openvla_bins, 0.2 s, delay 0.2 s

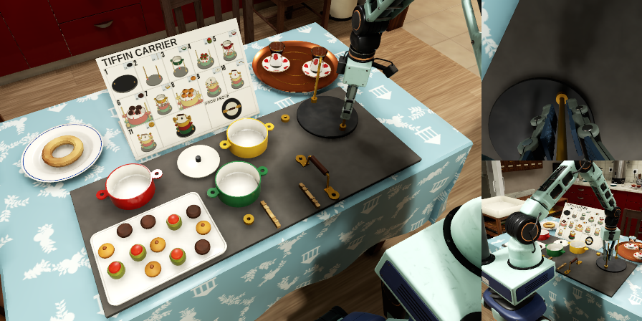R 306 -146 1071, 2 65 76, -30 73 -61, 17. Base. Camera 829, -2 -65 -76

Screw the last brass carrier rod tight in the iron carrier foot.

128 128 128 126 72 62 32 128 128 128
